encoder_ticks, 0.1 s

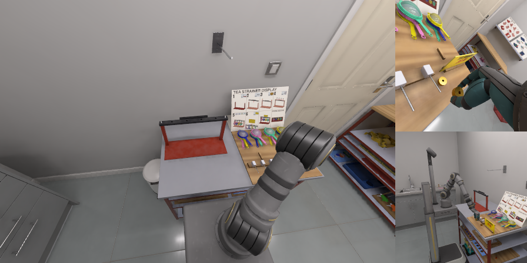R joints 42 29 -21 117 68 1 -53, 274 -412 901, 0 1 -100, 30 -95 -1, 11, tips 13 23 104, 13 56 105, 5 38 53. Torso joints 582. Base. Head -8 47. Camera 18 147 1554, 68 -9 -73, -14 -99 0
2530,2374,1806,3377,2822,2064,1443,11,13,23,104,13,56,105,5,38,53,582,0,0,2048,1957,2583

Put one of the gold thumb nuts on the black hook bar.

2306,2371,1551,3374,2751,2173,1570,0,14,33,101,14,45,102,5,38,53,582,0,0,2048,1957,2583
